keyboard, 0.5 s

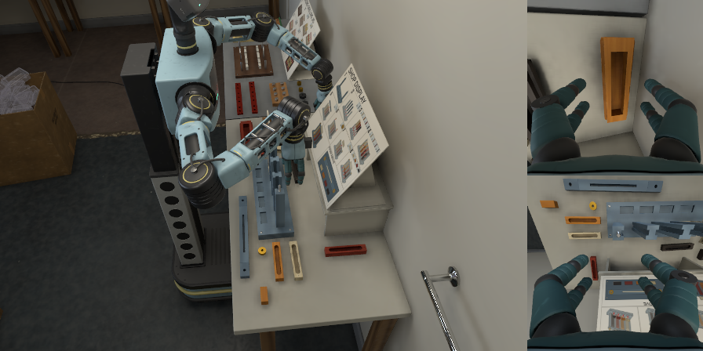R 53 870 829, 0 100 0, -8 0 100, 69, tips 19 -43 131, 19 43 131, -19 43 131, -19 -43 131. L 248 1101 1396, 22 98 2, 97 -22 7, 77, tips 19 47 131, 19 -47 131, -19 -47 131, -19 47 131. Base. Camera 1180, -3 73 68, 100 4 0

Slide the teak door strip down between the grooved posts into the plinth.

L> d11 f35 j5 x10 thumb 0 -2 0 index 0 1 0 middle 0 1 0 ring 0 -1 0
